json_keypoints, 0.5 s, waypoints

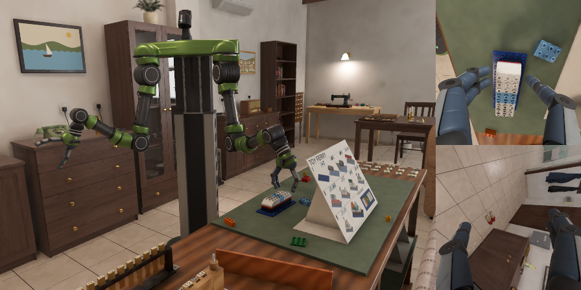R 467 -592 1016, 61 -60 -52, 36 -38 85, 126, tips 0 -75 146, 12 74 147, -12 74 147. L 478 511 886, -1 -3 -100, 56 83 -3, 58, tips 0 38 145, 12 -37 146, -12 -37 146. Base. Camera 1803 413 1350, -97 -14 -20, -14 99 -3
{"right": {"points": [394.3, -520.4, 1078.7, 440.7, -564.4, 953.6, 494.0, -619.4, 1078.0], "thumb": [0.0, -74.9, 145.6], "index": [11.5, 73.7, 146.7], "middle": [-11.5, 73.7, 146.7]}, "left": {"points": [479.5, 514.2, 1006.4, 499.9, 543.1, 885.2, 455.9, 478.4, 887.6], "thumb": [0.0, 38.3, 145.2], "index": [11.5, -37.1, 146.3], "middle": [-11.5, -37.1, 146.3]}, "base": [0.0, 0.0, 0.000]}

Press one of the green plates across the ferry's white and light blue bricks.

{"right": {"points": [394.4, -520.7, 1078.9, 440.9, -564.6, 953.7, 494.1, -619.6, 1078.1], "index": [11.5, 73.6, 146.8], "middle": [-11.5, 73.6, 146.8]}, "left": {"points": [479.5, 514.1, 1006.2, 518.9, 571.1, 884.0, 436.8, 450.3, 888.5], "thumb": [0.0, 74.9, 145.2], "index": [11.5, -73.8, 146.8], "middle": [-11.5, -73.9, 147.2]}, "base": [0.0, -0.1, 0.000]}
